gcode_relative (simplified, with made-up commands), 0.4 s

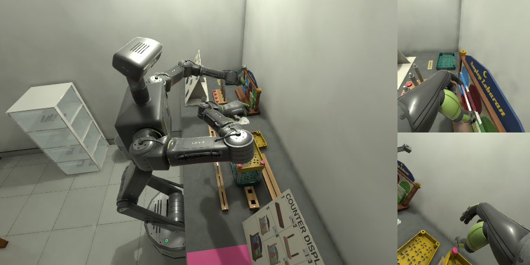R 458 73 280, 53 14 -83, 81 21 55, 39, tips 15 20 124, 23 74 125, 7 74 125, -10 40 66, -21 39 59. L 618 554 152, 67 0 -74, 2 -100 2, 47, tips 15 -4 125, 15 -88 125, 6 -45 64, -10 -42 58, -22 -41 52. Base. Camera 228 -683 925, 1 72 -69, 99 -9 -8

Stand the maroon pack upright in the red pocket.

T1 G91 G1 X0.0 Y0.0 Z0.0 A0.0 B0.0 C0.0 S39.4
T2 G91 G1 X6.5 Y-0.6 Z-11.1 A0.4 B4.4 C0.7 S31.7
